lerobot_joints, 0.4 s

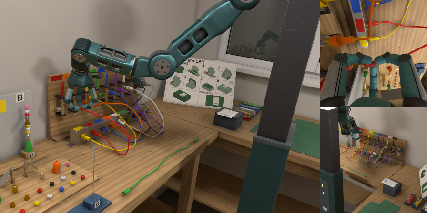R joints -31 36 66 -37 -90 -113, 548 212 1007, -3 0 -100, -76 65 3, 10, tips 0 -13 135, 10 6 135, -14 8 137. Torso joints 836. Base. Camera -167 1000 1403, 42 -85 -32, -88 -47 10
{"j1.pos": -31.5, "j2.pos": 36.4, "j3.pos": 66.2, "j4.pos": -36.7, "j5.pos": -90.0, "j6.pos": -112.5, "grip.pos": 7, "thumb_x.pos": 0.0, "thumb_y.pos": -12.8, "thumb_z.pos": 135.1, "index_x.pos": 9.7, "index_y.pos": 5.6, "index_z.pos": 134.7, "middle_x.pos": -14.0, "middle_y.pos": 8.1, "middle_z.pos": 136.6, "t1.pos": 835.6, "forward.pos": 0.0, "left.pos": 0.0, "turn_left.pos": 0.0}

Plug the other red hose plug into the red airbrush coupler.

{"j1.pos": -30.8, "j2.pos": 36.9, "j3.pos": 64.7, "j4.pos": -36.4, "j5.pos": -87.1, "j6.pos": -113.5, "grip.pos": 0, "thumb_x.pos": 0.0, "thumb_y.pos": -6.0, "thumb_z.pos": 129.9, "index_x.pos": 0.9, "index_y.pos": 0.5, "index_z.pos": 127.2, "middle_x.pos": 1.2, "middle_y.pos": -1.0, "middle_z.pos": 126.4, "t1.pos": 835.6, "forward.pos": 0.0, "left.pos": 0.0, "turn_left.pos": 0.0}
